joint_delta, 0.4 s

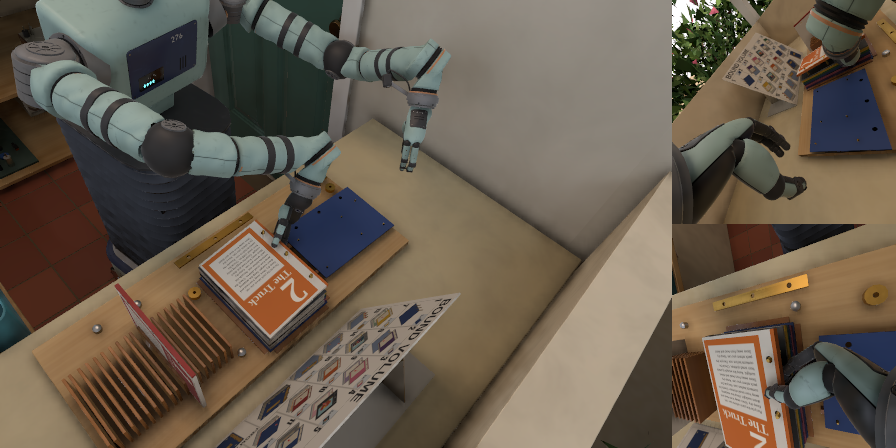R joints 103 24 -95 71 127 -133 -2, 558 -134 86, 35 -91 -23, -29 13 -95, 0, tips 17 29 105, 18 43 104, 3 40 102. L joints 74 33 -11 66 100 -112 4, 659 177 167, 0 0 -100, -53 85 0, 39, tips 12 -14 104, 18 -65 105, 4 -65 106. Torso joints 181. Base. Camera 909 -555 858, -29 55 -78, 81 58 10

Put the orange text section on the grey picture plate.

R500504503504498503499504t500497500i500503500m500503501 L500500500500500500500499t500500500i500500500m500500500 B500500500
